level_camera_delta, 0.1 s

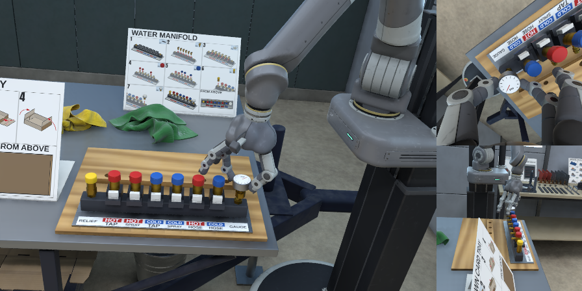R 121 583 870, -4 100 5, -84 -6 54, 39, tips 0 -32 176, 30 95 176, 0 30 178, -30 98 176. Camera 707, 5 49 87, 99 -10 0

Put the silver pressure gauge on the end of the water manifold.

R499501500500500500485t500509498i500500500m500485496r500500500
